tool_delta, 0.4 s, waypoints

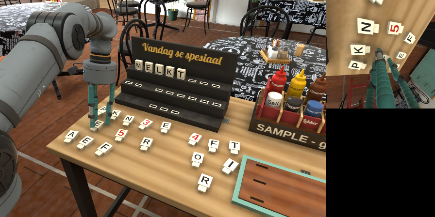R -216 488 611, -12 96 -26, 59 -14 -80, 45. Base. Camera 511, 0 58 81, 100 -1 0

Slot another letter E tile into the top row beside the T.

R500500500500500500482
